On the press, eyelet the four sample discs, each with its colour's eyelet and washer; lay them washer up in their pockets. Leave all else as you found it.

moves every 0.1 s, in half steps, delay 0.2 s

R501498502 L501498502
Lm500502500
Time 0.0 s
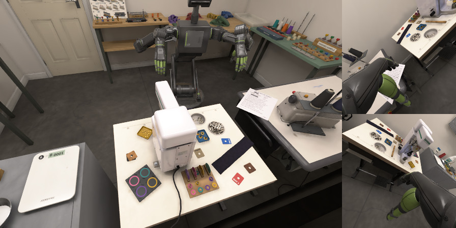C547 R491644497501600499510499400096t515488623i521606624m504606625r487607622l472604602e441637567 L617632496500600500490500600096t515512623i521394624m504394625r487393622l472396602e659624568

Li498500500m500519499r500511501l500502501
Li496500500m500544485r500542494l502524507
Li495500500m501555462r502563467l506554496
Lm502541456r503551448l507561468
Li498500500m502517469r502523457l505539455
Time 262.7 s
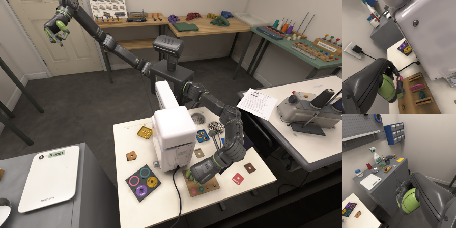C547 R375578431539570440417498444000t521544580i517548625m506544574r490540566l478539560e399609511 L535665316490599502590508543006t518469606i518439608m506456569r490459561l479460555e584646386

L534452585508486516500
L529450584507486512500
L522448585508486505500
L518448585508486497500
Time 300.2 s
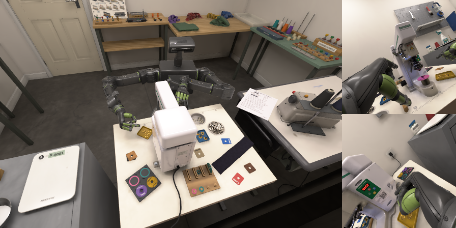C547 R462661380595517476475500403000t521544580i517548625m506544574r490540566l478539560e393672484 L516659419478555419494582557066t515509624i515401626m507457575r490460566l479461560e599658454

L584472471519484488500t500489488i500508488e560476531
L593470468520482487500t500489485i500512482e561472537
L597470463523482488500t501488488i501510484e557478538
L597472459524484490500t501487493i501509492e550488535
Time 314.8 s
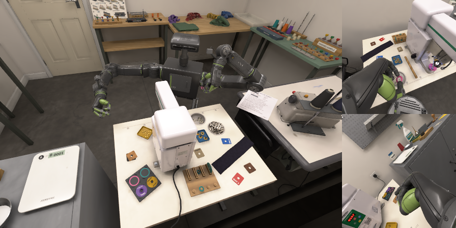C547 R428648386583518448447500415000t521544580i517548625m506544574r490540566l478539560e394659507 L551631427445583507472473592007t517470607i518439608m507456570r490459562l478461557e632628439

B473482567
B477485558
B481488548
B486491535
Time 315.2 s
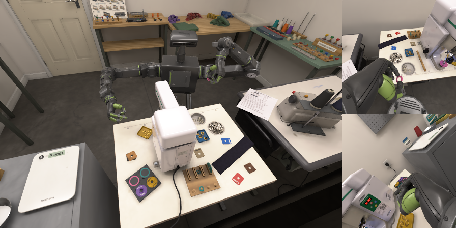C547 R451648381592517466466500406000t521544580i517548625m506544574r490540566l478539560e392659493 L563631448444583495453474584007t517470607i518439608m507456570r490459562l478461557e639628476

B491494522
B496498508
hold
hold
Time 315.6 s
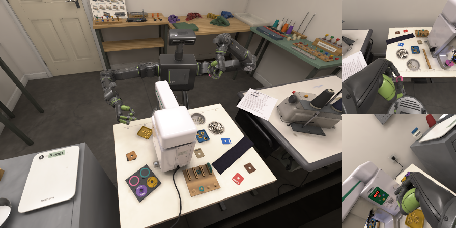C547 R461648381595517475475500403000t521544580i517548625m506544574r490540566l478539560e393659485 L566631458445583490445474579007t517470607i518439608m507456570r490459562l478461557e640628497

hold
hold
hold
R501504502 L501504502
R502518499e500518500 L503518501e500520500
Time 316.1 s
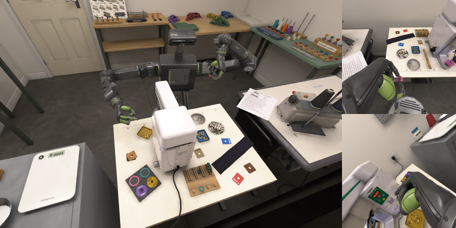C547 R461648381595517475474500403000t521544580i517548625m506544574r490540566l478539560e393659485 L566631457445583490445474579007t517470607i518439608m507456570r490459562l478461557e640628497

R502534499e500538500 L502536499e500538500
R500546500e500548500 L502546499e500546500
R501544502e498544501 L500544500e500544500
R501536502e500542500 L501538502e499540498
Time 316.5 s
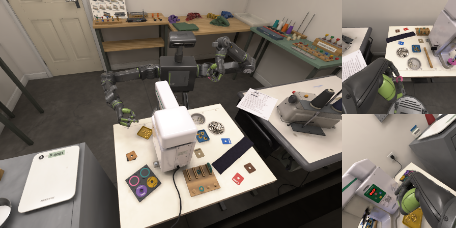C547 R461654380595518475474500403000t521544580i517548625m506544574r490540566l478539560e393663485 L566637457445583490445474579007t517470607i518439608m507456570r490459562l478461557e640632497

R500524500e502532499 L501524502e497530499
hold
hold
R503498501
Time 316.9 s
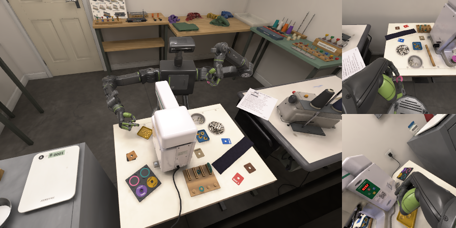C547 R461661381595517475474500403000t521544580i517548625m506544574r490540566l478539560e393672485 L566644457445583490445474579007t517470607i518439608m507456570r490459562l478461557e640640497

L502502499
hold
L495502496498500501500
L483508485497502502500
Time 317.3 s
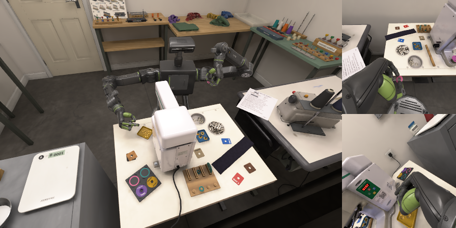C547 R461661381595517475474500403000t521544580i517548625m506544574r490540566l478539560e393672485 L566644457445583490445474579007t517470607i518439608m507456570r490459562l478461557e640640497

L465516470493506504500
L447524453487508506500
L433528442484510508500
L429530438484510508500
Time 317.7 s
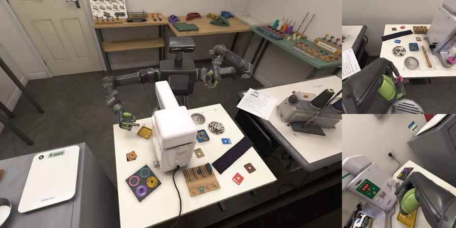C547 R461661381595518475474500403000t521544580i517548625m506544574r490540566l478539560e393672485 L561646452443581488448476582007t517470607i518439608m507456570r490459562l478461557e639641494

L428532437482510509500
L426532438482510509500
L426532438483510511500e468512452
L425532436483510511500
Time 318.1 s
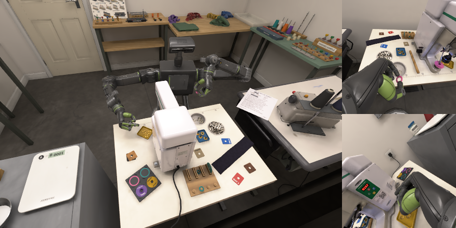C547 R461661381595518475474500403000t521544580i517548625m506544574r490540566l478539560e393672485 L545653438438577483456484588007t517470607i518439608m507456570r490459562l478461557e633643484

L427532435482510509500
L427532435480510510500
L427530435480510510500
L428528441485510510500e454526456
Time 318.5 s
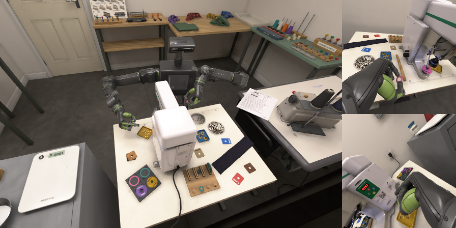C547 R461661380595517475474500403000t521544580i517548625m506544574r490540566l478539560e393672485 L529660423432570479463493593007t517470607i518439608m507456570r490459562l478461557e625646473

L431524449486508508500e450520461
L437518459490504506500
L444512471
L456506483498500501500
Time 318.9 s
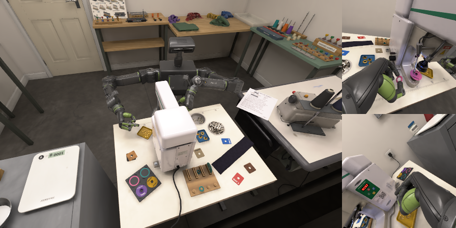C547 R461661380595518475474500403000t521544580i517548625m506544574r490540566l478539560e393672485 L513666411427564476470501595007t517470607i518439608m507456570r490459562l478461557e615652463

L471502492
L487500499
L500498500498500501500
L503498501
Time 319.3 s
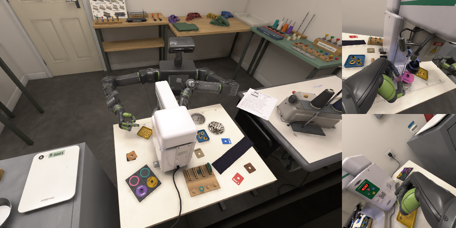C547 R461661380595517475474500403000t521544580i517548625m506544574r490540566l478539560e393672485 L504668407426563476470502595007t517470607i518439608m507456570r490459562l478461557e606653457

hold
L496498498
L484496489
L472496482
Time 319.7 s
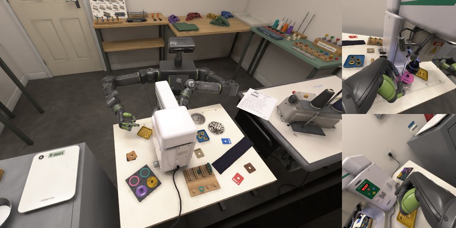C547 R461661380595517475474500403000t521544580i517548625m506544574r490540566l478539560e393672485 L504668407426563476470502595007t517470607i518439608m507456570r490459562l478461557e606654457

L469496477e465492489
L474500481
L484502489
L492506495
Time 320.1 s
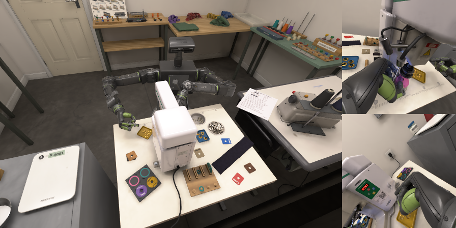C547 R461661380595517475474500403000t521544580i517548625m506544574r490540566l478539560e393672485 L498667402426563476471502596007t517470607i518439608m507456570r490459562l478461557e600653455

L497504499
L500502500
L498502501
hold
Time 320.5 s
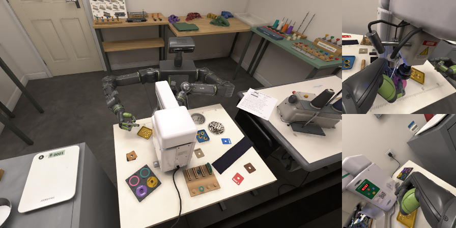C547 R461661380595518475474500403000t521544580i517548625m506544574r490540566l478539560e393672485 L496669401426563476470502596007t517470607i518439608m507456570r490459562l478461557e598653454

hold
L501498502
hold
hold
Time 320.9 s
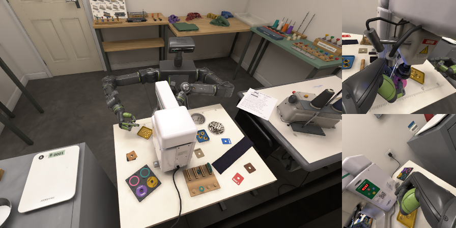C547 R461661380595517475474500403000t521544580i517548625m506544574r490540566l478539560e393672485 L496669401426563476470502595007t517470607i518439608m507456570r490459562l478461557e597654454

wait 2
Li500501500
Lt500502500i500498500
Lt500505502i500496500
Lt499507501i499492499m500500501r500500501
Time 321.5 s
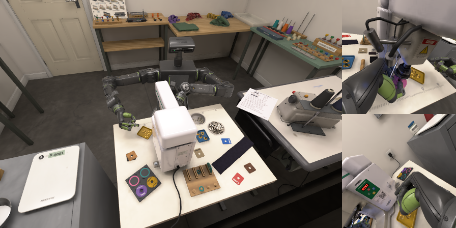C547 R461661380595517475474500403000t521544580i517548625m506544574r490540566l478539560e393672485 L496669401426563476470502595007t517470607i518439608m507456570r490459562l478461557e597654454

Lt500503500i499494500m500500502r500500502l500500501
Li499497500m500500503l500500502
Lt500498499r500500502
L504496502t500499499
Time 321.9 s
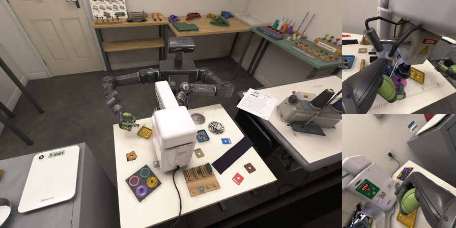C547 R461661380595517475474500403000t521544580i517548625m506544574r490540566l478539560e393672485 L496669401426563476470502596017t517476608i517432608m507456571r490459563l478461557e597654454

L510490505r500501501l501500501
L524486509m500500501r500501501
L542488514
L557492519
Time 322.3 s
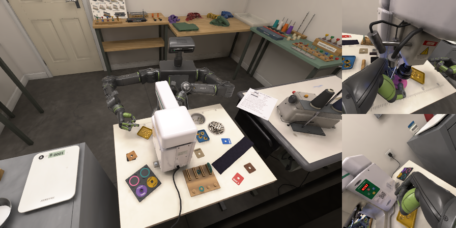C547 R461661380595517475474500403000t521544580i517548625m506544574r490540566l478539560e393672485 L497668401426563476470502596015t517474606i517432608m507456574r490460565l479461559e598654454

L565494521e558498525
L562494520
L545496515
L527498509
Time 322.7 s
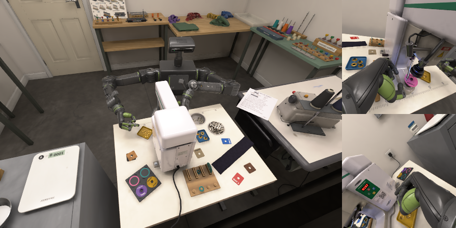C547 R461661380595517475474500403000t521544580i517548625m506544574r490540566l478539560e393672485 L509667405426563475470503595015t517474606i517432608m507456574r490460566l479461560e608654458

L513498506
hold
hold
hold
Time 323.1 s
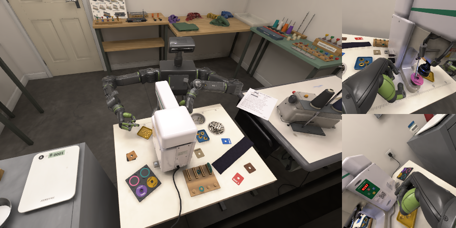C547 R461661380595517475474500403000t521544580i517548625m506544574r490540566l478539560e393672485 L514667407426563475470503595015t517474606i517432608m507456574r490460566l479461560e614654461

Lt500501503i499498504
Lt501509512i498488513
Lt500523517i498474516
Lt499531514i499471511
Lt499527505i501477502
Lt498515500
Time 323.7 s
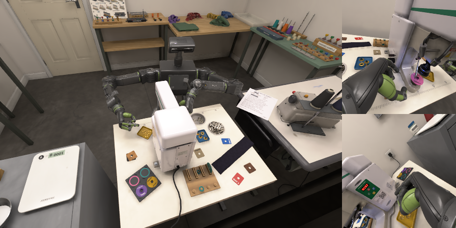C547 R461661380595517475474500403000t521544580i517548625m506544574r490540566l478539560e393672485 L514667407426563475470503595041t518490622i514411624m507456574r490460566l479461560e614654461

Lt498507498
Lt499503499
hold
hold
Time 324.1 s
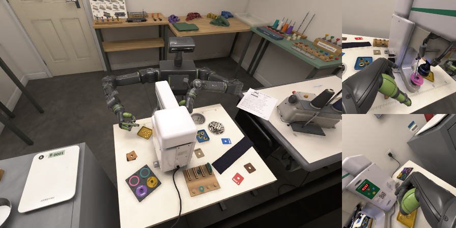C547 R461661380595517475474500403000t521544580i517548625m506544574r490540566l478539560e393672485 L514667407426563475470503595069t515512623i516398625m507456574r490460566l479461560e614654461

hold
hold
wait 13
R515492502500508500500 L506494506494498494500t500492501i500504500
R528486504500516500500 L509492511488498489500t500483501i500511500
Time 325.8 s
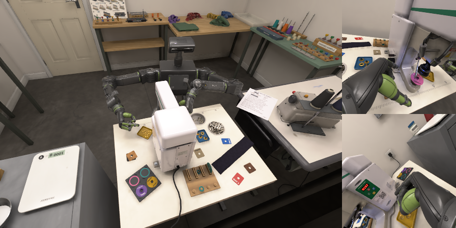C547 R461661380595517475474500403000t521544580i517548625m506544574r490540566l478539560e393672485 L514667407426563475470503595070t515512623i516399625m507456574r490460566l479461560e614654461

R535480507500518500500 L510490513487498487500
R535482507500518500500 L512490511487498487500t500487500i500506499
R534484505500518500500 L509492511487498487500t500486500i500509499
R537484503500522500500 L512492511486498485500t500485500i500512500
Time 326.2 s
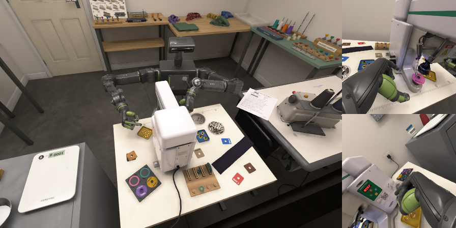C547 R466659381592518466466500406000t521544580i517548625m506544574r490540566l478539560e393668485 L516666408431566470470511595050t515498624i516409626m507456574r490460566l479461560e615652462

R547478504501528502500 L515490517481498481500t500487500i500511500
R557470505500534500500 L519488519476498477500t500490500i499512500
R561468504499536498500 L520486521475496475500t500492500i499512500e499470513
R558472502497534499500 L518486522475496475500t500492500i500512500e499468513
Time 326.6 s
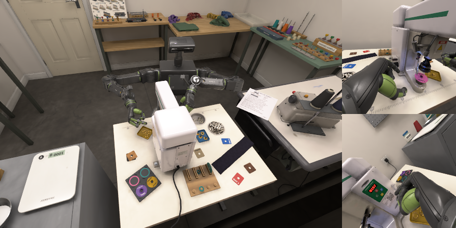C547 R474656381585519452451500413000t521544580i517548625m506544574r490540566l478539560e395667480 L518664410440570462470525592028t515482624i516421626m507456574r490460566l479461560e615649463

R545480496498522501500 L518486522475498475500t500491500i501511500e496472512
R533488489500512500500 L518488522474498474500t500497500i500506500
R515496490 L518488522474496474500t500497500i500504500
R506498499 L518488522475496475500t500500499i500503499
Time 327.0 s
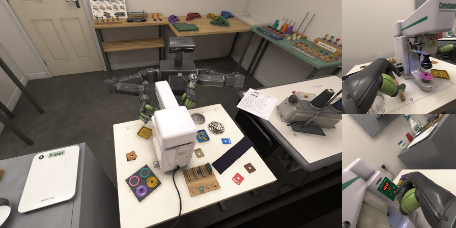C547 R485651381573518433433500426000t521544580i517548625m506544574r490540566l478539560e404664467 L523662414454572447475547585011t515472624i515435626m507456574r490460566l479461560e615643466

L518488522475496475500t500498499i501504499m500500498r500500499l500500499
L517490520478496476500t500499500i500501500m499500500r499500500l500501500
L512492516484498482500t500499500i500502500m500500499r500500499l500500499
L509494511488498489500t500499500m500500499r500499498l500500499
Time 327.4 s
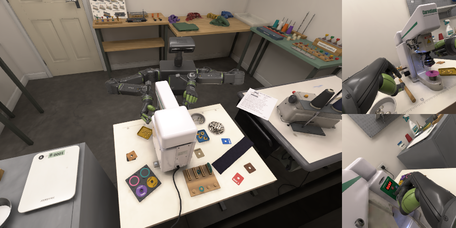C547 R487650379571517432431500428000t521544580i517548625m506544574r490540566l478539560e406664465 L527659418470568433484566573006t515469624i516440625m507456574r490460566l479461559e614638468

Lt500498500m500500498l500499498
L503500501499500498500t500499500m500500501r500500501l500500501
Lt500499501i500497501
L503498501
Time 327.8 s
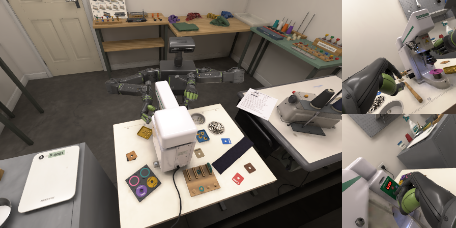C547 R487650379571518432431500428000t521544580i517548625m506544574r490540566l478539560e406664465 L529658420478564426489574567004t515468624i516442625m506456572r490459564l479461558e613636469

R503498498
R511498491
R518498484i500499500
R518498487
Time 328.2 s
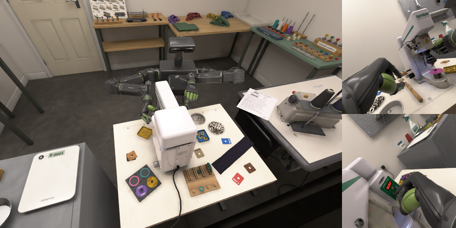C547 R487650379571518432431500428000t521544580i517548625m506544574r490540566l478539560e406664464 L529658420478564426490574567004t515467625i516439626m506456574r490460566l478461559e613636469

R517496494i499504501
R509496504i499504501
R500496512
R498498508i499504501
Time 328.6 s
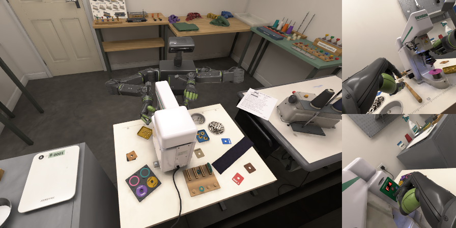C547 R487650378571518431430500428000t521544580i518544623m506544574r490540566l478539560e407664463 L528658421478564426490574567004t515467625i516439626m506456574r490460566l478461560e613636469

R501498502i500502501
R511498491i500501500
R518498484i500502501
R519496488i499504502
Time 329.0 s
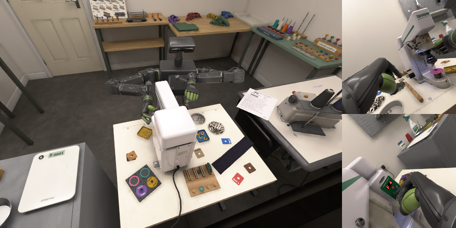C547 R487650379571518432431500428000t521544580i518545624m506544574r490540566l478539560e407664464 L529658420478564426490574567004t515467625i516439626m506456574r490460566l478461560e614636469

R517496494i499505502
R508496505i499507502
R499496510
R497498507i499506502
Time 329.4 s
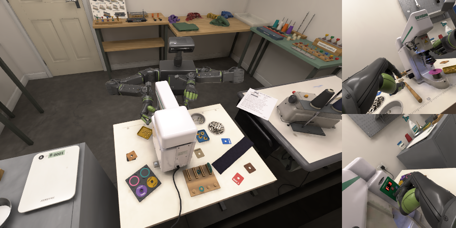C547 R487651378571518432430500428000t521544580i518543623m506544574r490540566l478539560e408664463 L529658421478564426490574567004t515467625i516439626m506456574r490460566l478461560e613636469

Ri499506502
Ri499504501
hold
hold
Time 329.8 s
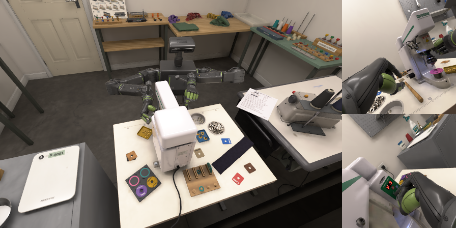C547 R487650379571517432431500428000t521544580i517548625m506544574r490540566l478539560e407664464 L529658420478564426490574567004t515467625i516439626m506456574r490460566l478461560e614636469

R499498503i499504501
R486498516i500497499
R470498528501496502500i501496499
R447506528502488503500
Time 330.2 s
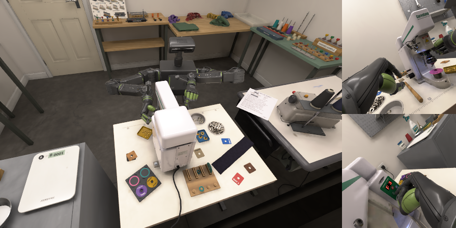C547 R487651379571518432431500428000t521544580i517551625m506544574r490540566l478539560e406664464 L529658420478564426490573567004t515467625i516439626m506456574r490460566l478461560e613636469

R427514527503480505500i500499500
R414522528504472507500
R409526531505468508500
R414528540505470508500
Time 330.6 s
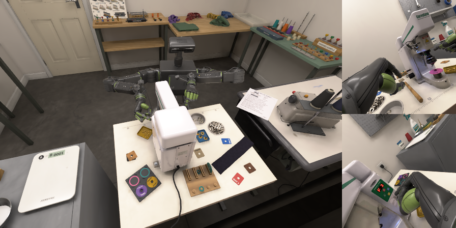C547 R476653385576520438437500422000t521544580i518547624m506544574r490540566l478539560e397667477 L529658420478564426490574567004t515467625i516439626m506456574r490460566l478461560e613636469

R425528549504472507500
R437532561504474507500
R443536571503478508500
R451542576501478509500
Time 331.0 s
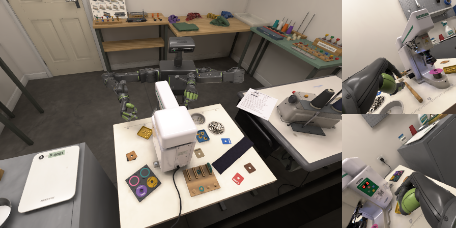C547 R457659393586527457455500410000t521544580i517548624m506544574r490540566l478539560e388671498 L529658420478564426490574567004t515467625i516439626m506456574r490460566l478461560e613636469

R457548574502478511500
R469560567505478516500e500518561 Le497500499
R481574557507480522500e502518546
R494586539507482526500e502510529 Le498492504
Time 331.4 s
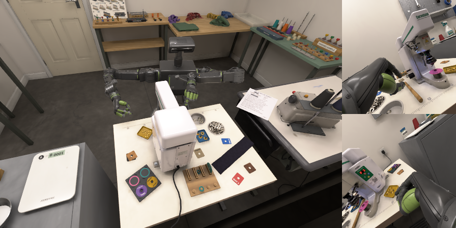C547 R445669409590533471470499405000t521544580i517548624m506544574r490540566l478539560e386673517 L529658420478564426490574567004t515467625i516439626m506456574r490460566l478461560e614636469

R506594525506486529500e501502513
R514598515506488532500
R518600510506490532500
R521598508506490532500
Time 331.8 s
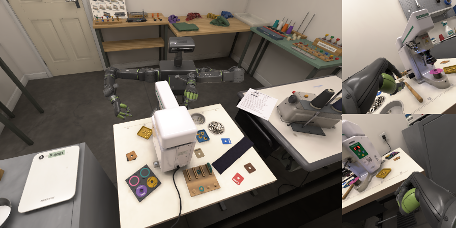C547 R443688419585550484482499402000t521544580i517548624m506544574r490540566l478539560e386676524 L529658420478564426490574567004t515467625i516439626m506456574r490460566l478461560e613635469

R521598508504490533500
R523598507504490533500
R523598507503492531500
R524598509501492528500
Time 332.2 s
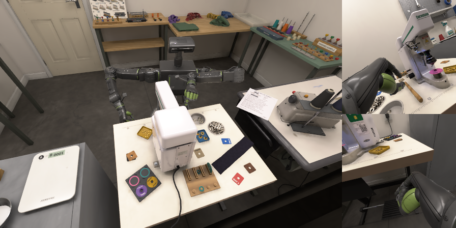C547 R446711421572569492490499401000t521544580i517548624m506544574r490540566l478539560e386674521 L529658421478564426490574567004t515467625i516439626m506456574r490460566l478461560e613635469

R527598509498490527500
R528598506496490528500
R530598507495488526500
R530596507494488525500
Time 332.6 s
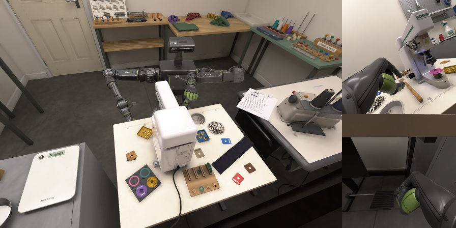C547 R450733423556583497497498400000t521544580i517548624m506544574r490540566l478539560e386674512 L529658420478564426490574567004t515467625i516439626m506456574r490460566l478461560e613635469

R530594507493488523500
R530594507492488521500
R530596507490488522500
R532596506490488522500
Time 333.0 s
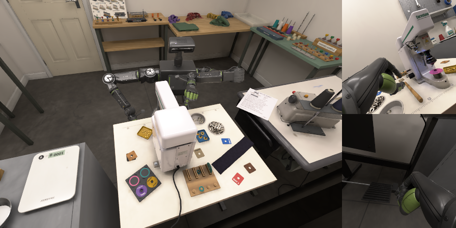C547 R457755425541591497507494400000t521544580i517548624m506544574r490540566l478539560e388678500 L529658420478564426490574567004t515467625i516439626m506456574r490460566l478461560e613635469

R532596506490488522500
R533598503492488521500
R535596499492488521500e541568453
R540592492493490519500e549566450
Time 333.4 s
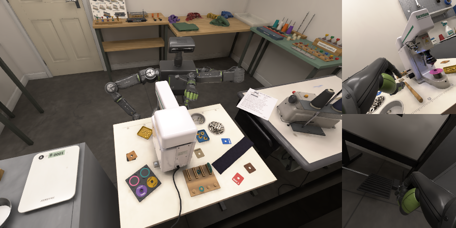C547 R463777427526596494517490402000t521544580i517548624m506544574r490540566l478539560e393690488 L529658420478564426490574567004t515467625i516439626m506456574r490460566l478461560e613635469

R544592484495492515500
R547588473496496509500
R549582462499498506500
R549576458
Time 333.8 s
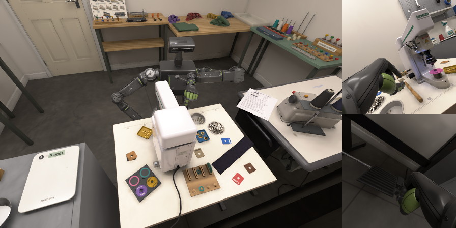C547 R471798425514599491526488404000t521544580i517548624m506544574r490540566l478539560e404705478 L529658420478564426490574567004t515467625i516439626m506456574r490460566l478461560e613635469

R551572457498500501500e576558471
R538564467e568550481
R526556477
R510546486
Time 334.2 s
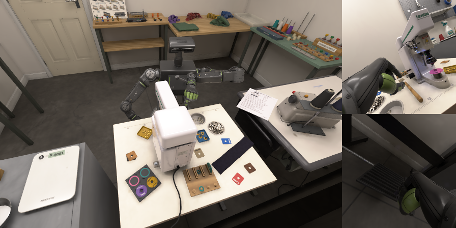C547 R482816416512599491527488405000t521544580i517548624m506544574r490540566l478539560e420719471 L529658420478564426490574567004t515467625i516439626m506456574r490460566l478461560e613635469

R506538494
R501524497
R500508500
hold
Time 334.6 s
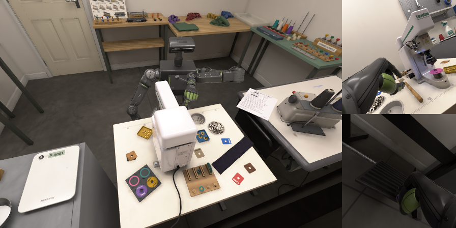C547 R486827413512599491527488405000t521544580i517548624m506544574r490540566l478539560e430728471 L529658420478564426490574567004t515467625i516439626m506456574r490460566l478461560e613635469

hold
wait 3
R499498498
hold
hold
